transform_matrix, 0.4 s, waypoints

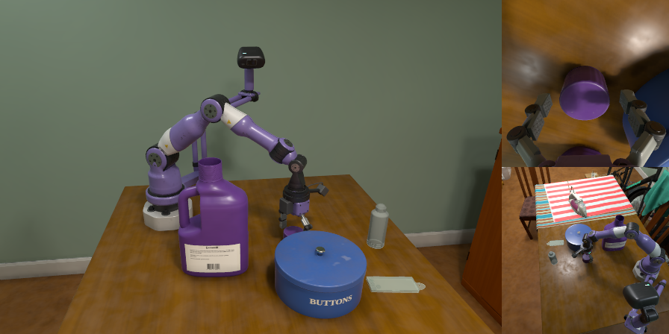R 376 120 29, 0 0 -100, 95 -30 0, 81. Camera 793 -596 579, -57 72 -39, 79 62 0
matrix: 0.299 0.954 0.000 0.376 0.954 -0.299 -0.001 0.120 -0.001 0.000 -1.000 0.029; gripper: 0.081

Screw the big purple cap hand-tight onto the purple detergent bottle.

matrix: 0.299 0.954 0.002 0.375 0.954 -0.299 -0.001 0.120 0.000 0.002 -1.000 0.020
